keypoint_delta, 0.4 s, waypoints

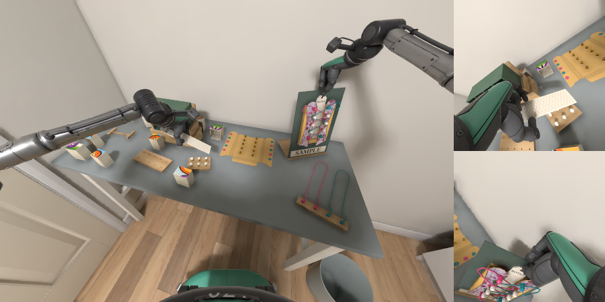R 365 263 573, 2 100 -1, -8 1 100, 0, tips 13 31 123, 20 44 123, 5 46 123, -12 51 121, -27 56 109. L -160 386 437, 0 100 0, -12 0 -99, 23, tips 16 -20 107, 17 -72 108, 6 -45 63, -10 -43 55, -22 -42 50. Base. Head 0 41. Camera 538, 0 72 69, 100 0 0

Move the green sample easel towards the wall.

R500501502500501501500501501t501505499i501499500m500497499r500499500l500500500 L500500500503499514499499484t500493498i501508497m500500500r500500500l501500500 B500500500
